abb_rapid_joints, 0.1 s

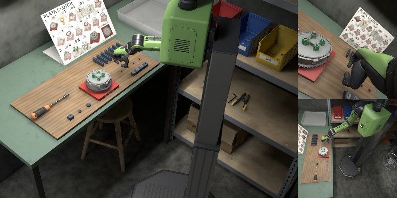R joints -16 26 106 -58 42, 395 -337 942, 1 -2 -100, 88 -47 2, 8, tips 17 31 106, 18 63 107, 6 43 74, -10 40 66. Torso joints 931. Base. Camera -66 1304 2317, 13 -71 -69, -98 -21 4
MoveAbsJ [-16.4,26.2,105.8,-58.0,42.2], vmax, fine, tool0;
g_MoveTo 7.7;
Set_thumb [17.3,30.6,106.3];
Set_index [17.7,63.3,107.5];
Set_middle [6.2,43.4,74.0];
Set_ring [-10.2,39.8,65.8];
Set_torso [930.6];
Set_base [0.0,0.0,0.0];

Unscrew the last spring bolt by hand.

MoveAbsJ [-10.3,20.0,105.9,-61.7,32.1], vmax, fine, tool0;
g_MoveTo 8.3;
Set_thumb [17.3,30.5,106.3];
Set_index [17.5,63.1,107.3];
Set_middle [6.1,43.5,74.3];
Set_ring [-10.2,40.2,65.5];
